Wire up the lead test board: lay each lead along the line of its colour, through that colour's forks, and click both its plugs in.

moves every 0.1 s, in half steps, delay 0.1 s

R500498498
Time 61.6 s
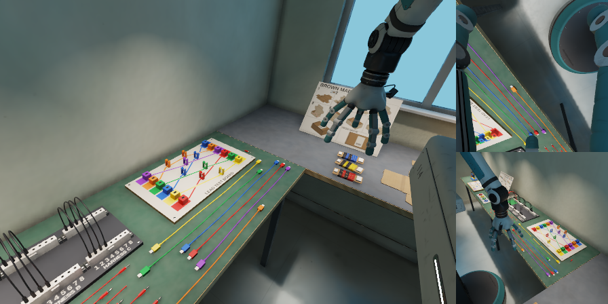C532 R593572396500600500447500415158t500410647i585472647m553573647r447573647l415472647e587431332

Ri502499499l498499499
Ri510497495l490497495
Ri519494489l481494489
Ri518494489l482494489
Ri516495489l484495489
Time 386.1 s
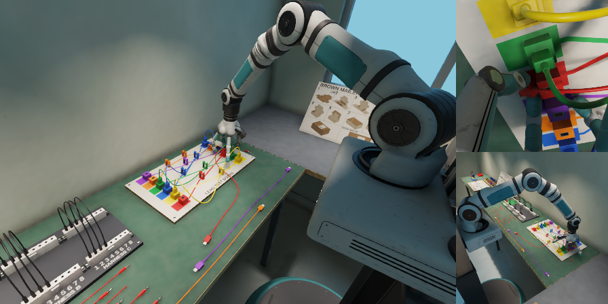C532 R506640477500600500405500532041t500483647i616462626m534546646r495511646l389464630e545505415

Rt500501499i497501503r497499501
Rr495498501
Rt500502498i497501502r493497501
Rt500503498i498501501r494495500
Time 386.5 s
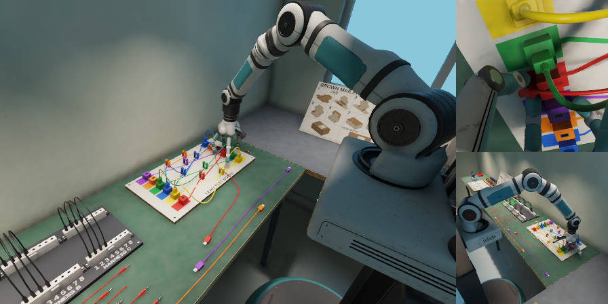C532 R506641477500600500405500532042t500483647i614463628m534546646r493511647l389464630e545506416

Rt500504498r498495499
Rt500504499r503495498
hold
R502498500500498500500
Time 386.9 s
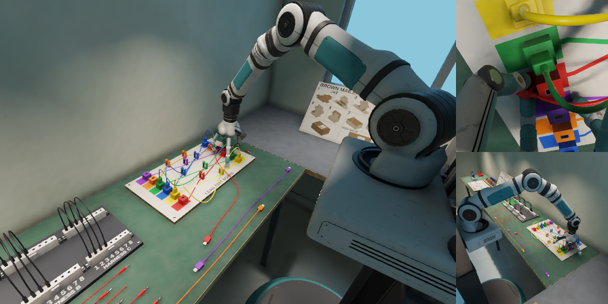C532 R506641477500600500405500532044t500484646i611464630m534546646r487510648l389464630e545506416

R500494498500484500500
R500490496500474500500
R500492496502480500500
hold
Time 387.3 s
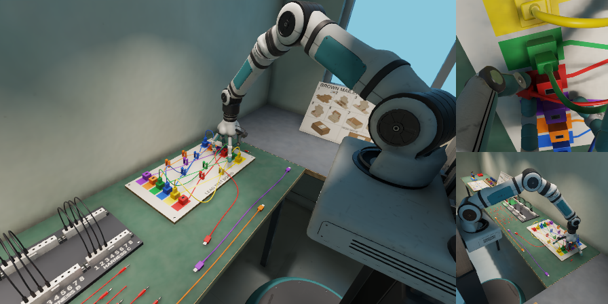C532 R506640477500600500402500522043t500484647i611464630m534546646r488510649l389464630e545505415

hold
hold
Rt500510499r512489491
Rt500511499
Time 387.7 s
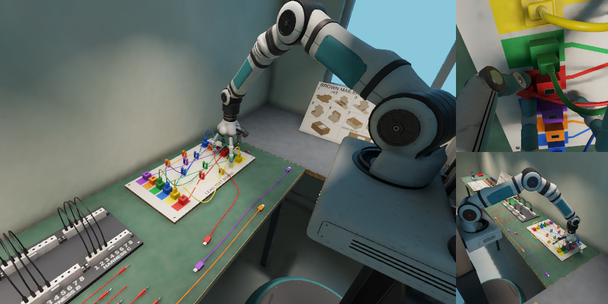C532 R506640477500600500402500519043t500484647i611464630m534546646r488510649l389464630e545505415

Rt500512498
Rt500515495
Rt500519491
Rt500521487
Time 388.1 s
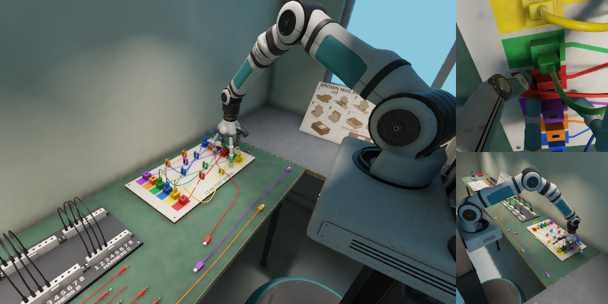C532 R506640477500600500402500519040t500486650i611464630m534546646r493512648l389464630e545505415

Rt500519487
hold
hold
hold
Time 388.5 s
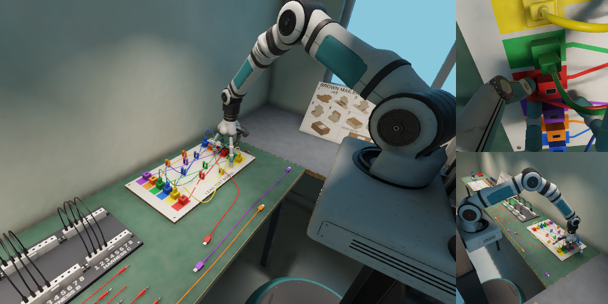C532 R506640477500600500402500519040t500493646i611464630m534546646r491517650l389464630e545505415

hold
R508490497
R517480496
R509468491
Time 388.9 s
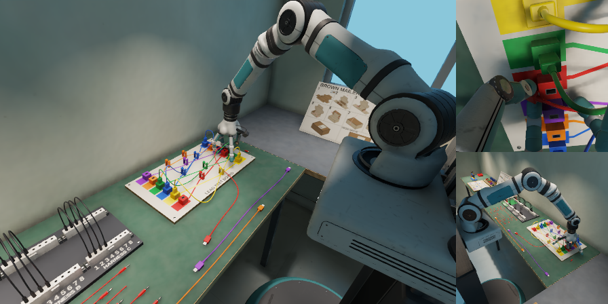C532 R507639477500600500402500519040t500494645i611464630m534546646r491518650l389464630e545504415

R494462483
R479468472
R472480461
R470490457
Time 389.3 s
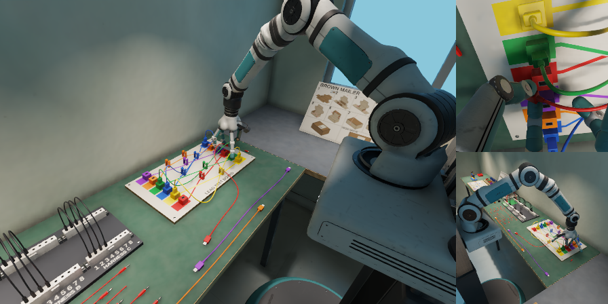C532 R506633473500600501402500519040t500494645i611464630m534546646r491519650l389464630e546498412

R472496459498500500500
R479504468
R486510478
R495508489
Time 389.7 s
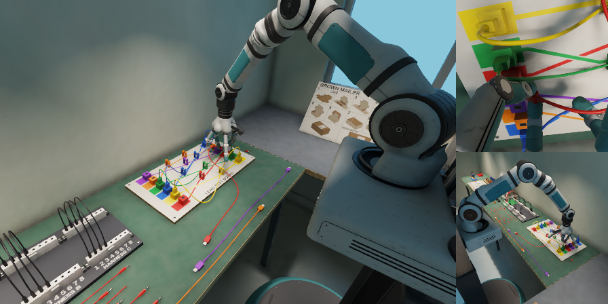C532 R500632465500600500402500519040t500494645i611464630m534546646r491519650l389464630e542496408

hold
hold
hold
hold
R490510501502542500500
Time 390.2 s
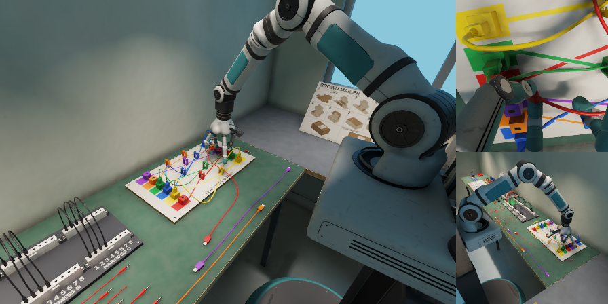C532 R499633464500600500402500519040t500494645i611464630m534546646r491519650l389464630e541496408

R481520504502580500500
R486522503500560500500
R498518502500522500500
R504510502
